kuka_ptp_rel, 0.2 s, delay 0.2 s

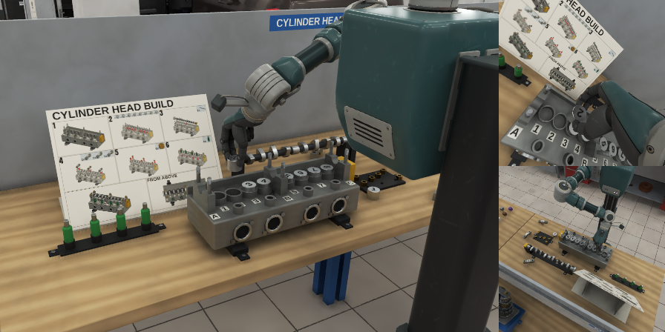R joints 91 8 -110 112 -134 84 -67, 448 117 193, 1 0 -100, 100 1 1, 27, tips 15 26 124, 24 68 125, 6 68 125, -11 42 56, -22 42 51. Torso joints 845. Base. Camera -462 587 640, 79 -44 -42, -48 -88 3

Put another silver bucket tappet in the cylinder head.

PTP_REL {A1 -1.27, A2 -0.34, A3 -1.20, A4 -0.87, A5 -1.51, A6 -0.64, A7 0.66}
GRIP(12.2)
